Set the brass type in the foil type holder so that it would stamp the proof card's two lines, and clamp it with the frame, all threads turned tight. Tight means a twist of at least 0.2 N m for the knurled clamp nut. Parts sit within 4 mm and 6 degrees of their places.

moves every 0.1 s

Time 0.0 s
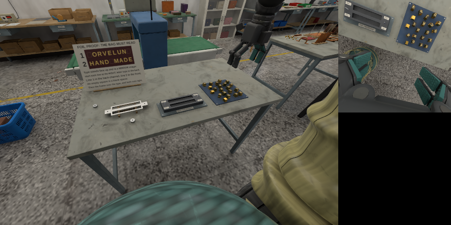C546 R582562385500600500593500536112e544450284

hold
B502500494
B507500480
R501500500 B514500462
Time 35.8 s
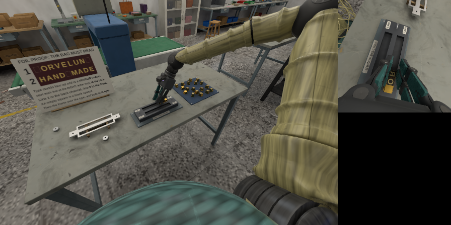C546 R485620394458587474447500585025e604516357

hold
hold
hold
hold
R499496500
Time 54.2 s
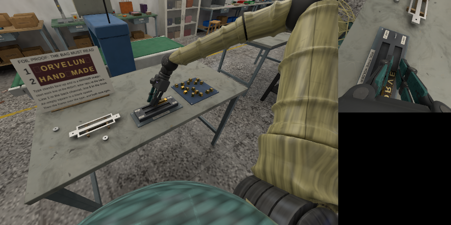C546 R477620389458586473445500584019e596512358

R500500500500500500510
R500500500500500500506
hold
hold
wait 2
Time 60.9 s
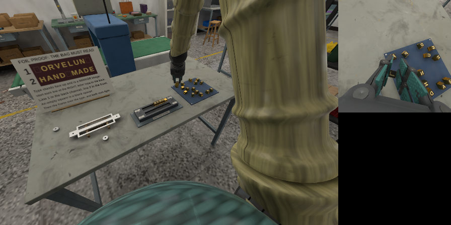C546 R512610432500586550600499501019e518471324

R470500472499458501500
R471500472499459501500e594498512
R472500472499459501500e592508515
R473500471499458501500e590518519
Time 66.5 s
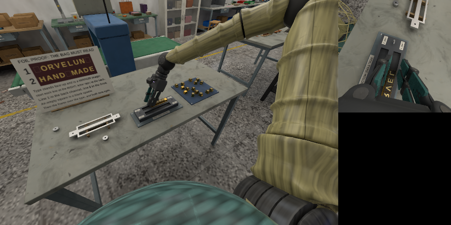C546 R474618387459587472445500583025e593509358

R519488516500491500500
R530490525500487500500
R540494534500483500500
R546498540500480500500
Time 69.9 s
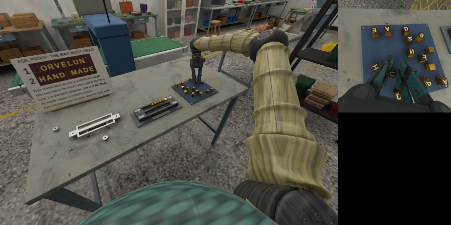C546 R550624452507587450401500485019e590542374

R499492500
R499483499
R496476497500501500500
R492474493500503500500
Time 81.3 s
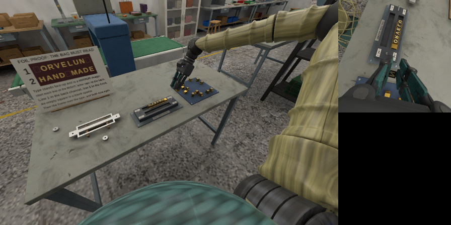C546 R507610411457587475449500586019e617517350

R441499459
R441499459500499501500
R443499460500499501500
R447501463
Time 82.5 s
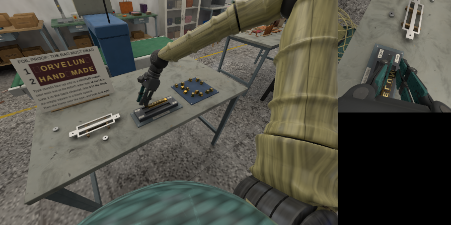C546 R465613381458587473446500584019e586504357

hold
R500500500
R500503500501499500500
R501505500
R501505500500500500500
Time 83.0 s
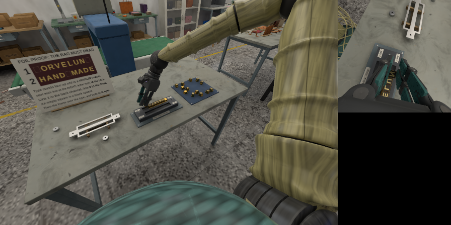C546 R465614381458587473446499584019e586504357

R500505500
R500505500
R500506500
R500506499
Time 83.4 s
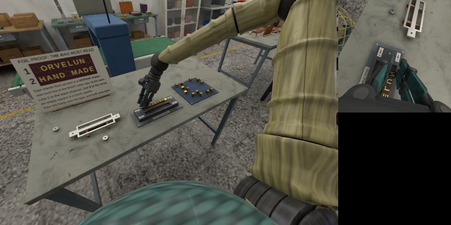C546 R465617381458587473446500584019e586506358

R500505499
R500505500
R500505500
R501505501
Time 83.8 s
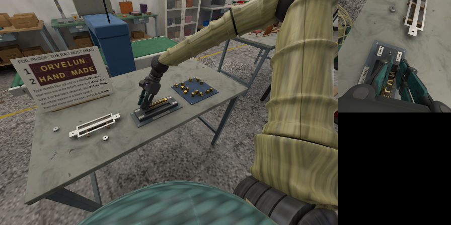C546 R465619381458587473446500584019e585507359

R502503501
R501501501
hold
hold
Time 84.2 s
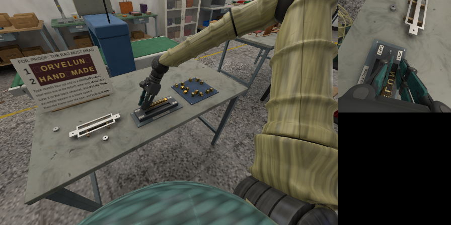C546 R466620381458587473446500584019e586507359

R500500500500500500510
R500500500500500500506
hold
hold
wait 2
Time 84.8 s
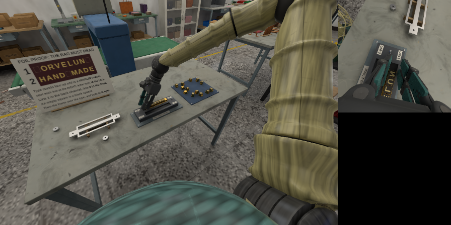C546 R466620382458587473446500584025e586507359

hold
hold
R500500500
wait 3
R500496500
R501492500500499500500
R504489502500497500500
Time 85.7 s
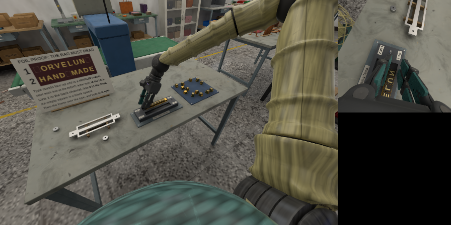C546 R466618382458587473445500584025e586507359

R509488505500493500500
R523489515500483500500
R538491524500473500500
R551495533500464499500
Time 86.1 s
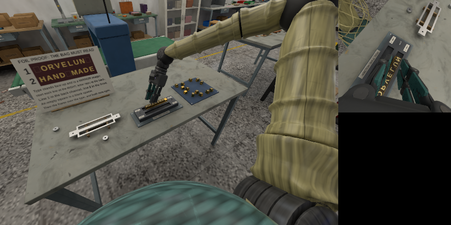C546 R479614389468587462423499563025e593512360

R559498538500458499500
R564499541500454499500e504527513
R567500543500453499500e499523512
R566502543499454498500e494516510
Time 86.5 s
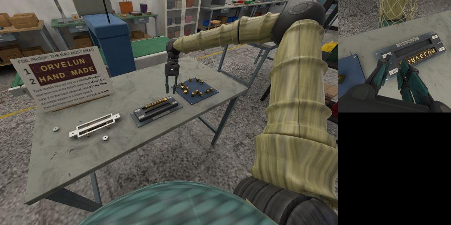C546 R506613408498587450400498501025e597523364

R562505541500456498500e493512509
R553507536500461498500e495510507
R544509530500468498500
R528511519500479498500
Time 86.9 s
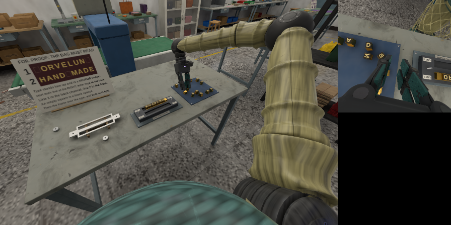C546 R528617422523586455412499452025e596529367

R512509509501489499500
R503505503
hold
hold
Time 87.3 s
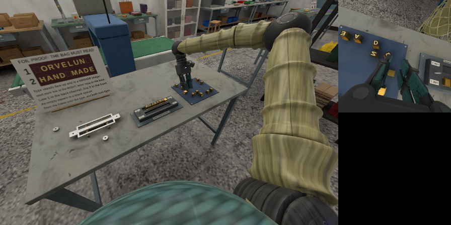C546 R530619424526587458415500447025e595530368

hold
R500503499
R501507499
R500511499
R500512499
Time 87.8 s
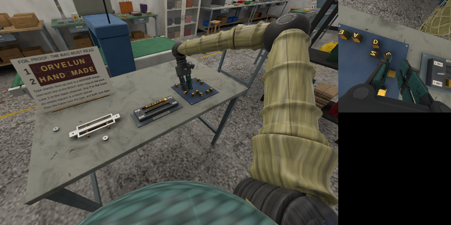C546 R530622424526587458415500447025e595531368

R500509499
R499505500
R499502500
hold
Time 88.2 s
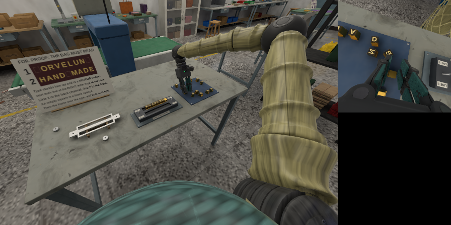C546 R530625424527587458415500447025e595532369

R500499499500500500475
hold
hold
R499500500
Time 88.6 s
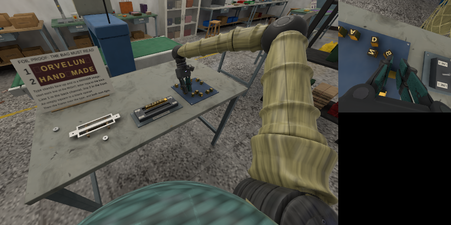C546 R530625423526587458415500447019e595532369

hold
hold
R499492500
R499483499
R496476497500502500500e504492495
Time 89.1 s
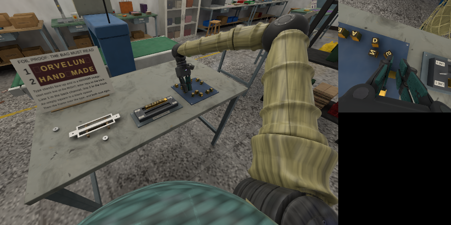C546 R530622423526587458415500447019e595530368

R491474493500506500500e503492495
R479476485500514500500e500489495
R466479477500522500500e499488495
R455487470500528500500e498490496
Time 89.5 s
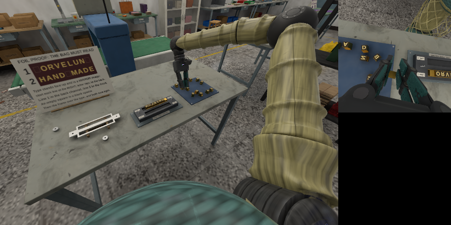C546 R521612417518587454407500464019e595525366

R448494465499533500500e500491496
R443499462499538501500
R439499461500540502500
R438499460500541501500
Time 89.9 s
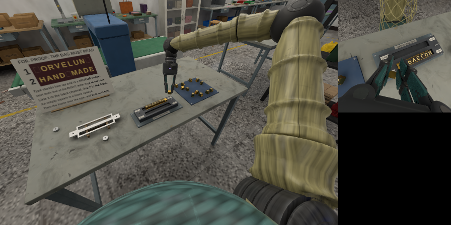C546 R497611401492587451401501517019e594521364

R439499461500541501500
R442500464500539502500
R447501467500535502500
R454504471500531501500
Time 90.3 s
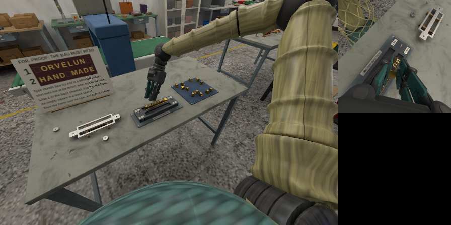C546 R473611386467587463426501567019e590511360

R462506477500525501500
R477506486500516501500
R490506493500508501500
R497504498
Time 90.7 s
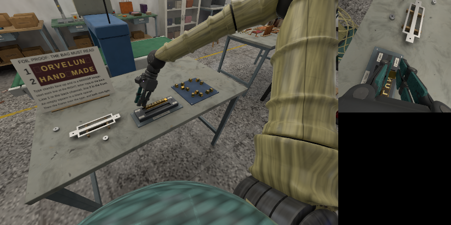C546 R462614379458587472445500584019e584504358

R499501500500501500500
hold
hold
R500500499
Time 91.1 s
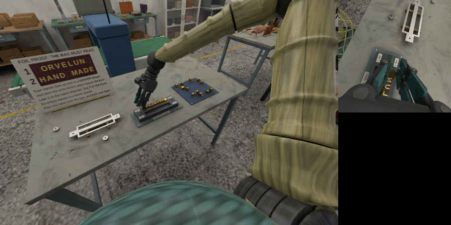C546 R462614379458587473446500584019e583504358

R499500499500500501500
R499501498
R499503498
R499504499499500500500
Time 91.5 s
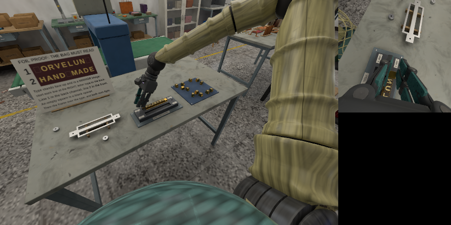C546 R461615378457586473446500584019e584504358

R500505500
R500505500
R500506500
R500506500
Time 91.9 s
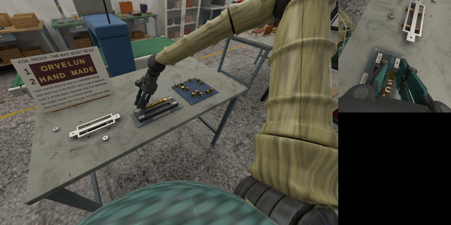C546 R461617379457586472446501584019e583506359

R500505500
R500505500
R499505499
R499505499
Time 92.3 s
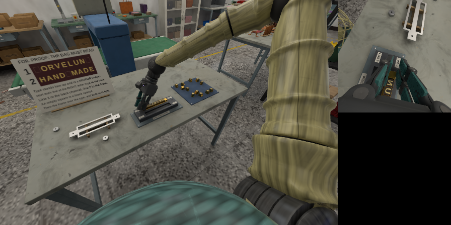C546 R461620378457586472446501584019e583507360

R500504500
R500503500
R500502500
hold
hold
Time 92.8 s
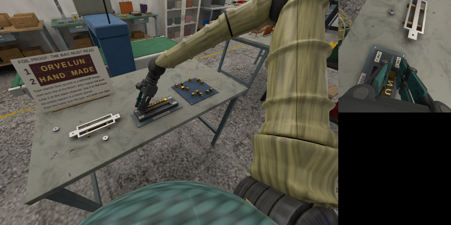C546 R461621379457586472446501584019e582507361

R500501500500500500510
R500501500500500500506
hold
hold
R499499499
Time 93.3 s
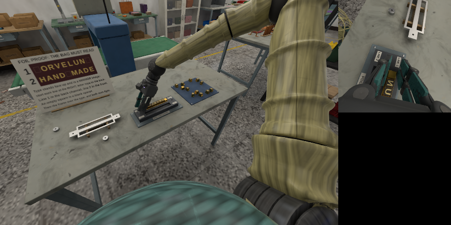C546 R461621379457586472446501584025e582508361

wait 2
R500500500
hold
R500498500
R500493500
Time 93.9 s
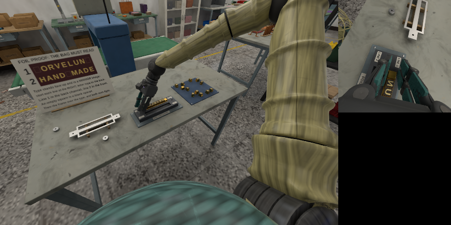C546 R461621378457586472446501584025e582507360

R501489501500501500500
R504487503500502500500
R512487509500504500500
R523488518500508500500e524498489
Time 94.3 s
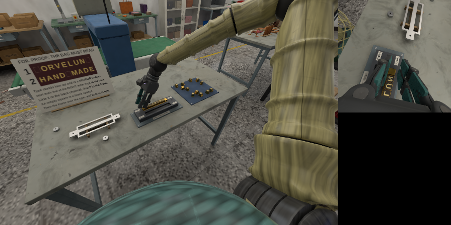C546 R464616381456586473449501586025e586505358

R533492526500512500500e530499487
R540496532500514500500e532500486
R545498537500516500500e532500485
R549500540500517499500e532500484
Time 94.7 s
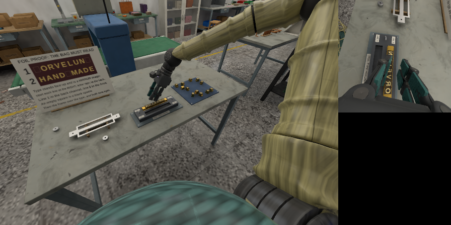C546 R480613394451586483467501595025e600505352

R553500543501519499500e531500484
R557500546501520499500e529500483
R559500547500521499500
R560500548500521499500
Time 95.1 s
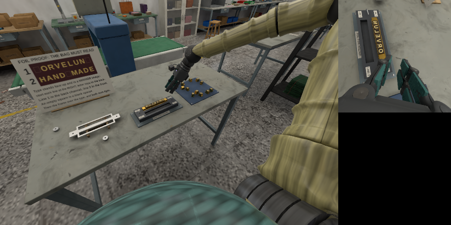C546 R505614414449586497496501600025e613506345

R559500548500521499500
R559500548501521499500
R558499547501521499500
R556499544501520499500
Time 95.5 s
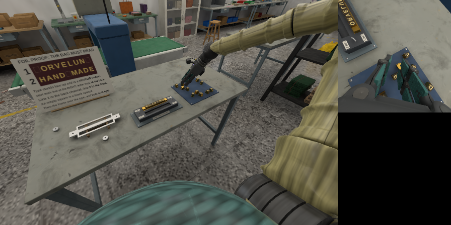C546 R530614434451586513527501596025e621508340

R552500541501519499500
R547502538500517499500
R541505534500515499500
R535508529501513498500
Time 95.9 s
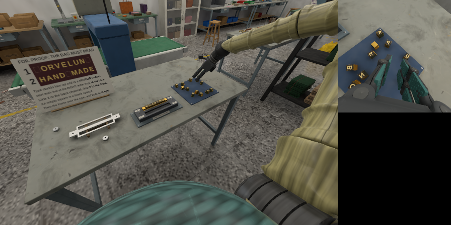C546 R551615451456586524550501586025e622509340

R526509521501510498500
R514508511501506499500
R505507505
R501503502
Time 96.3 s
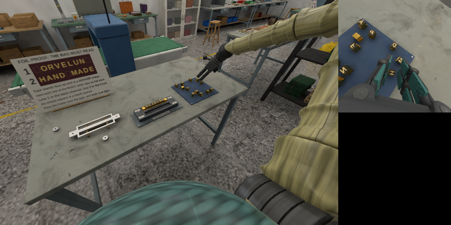C546 R559619457459587529559500581025e621511342

hold
hold
hold
hold
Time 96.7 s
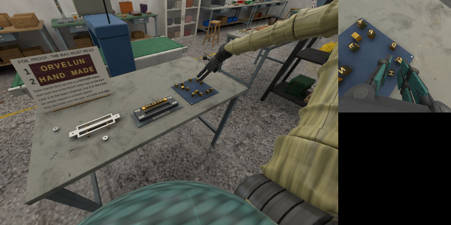C546 R559619457459587529559500581025e621511342

R499503499
R498506499
R499509499
R499510499
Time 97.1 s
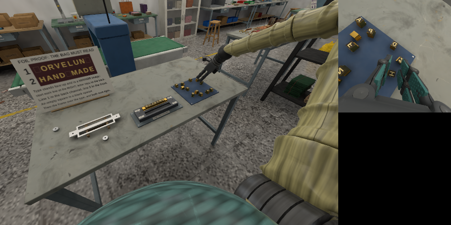C546 R559621457460587529558500581025e621511343

R500509499
R500506500
hold
hold
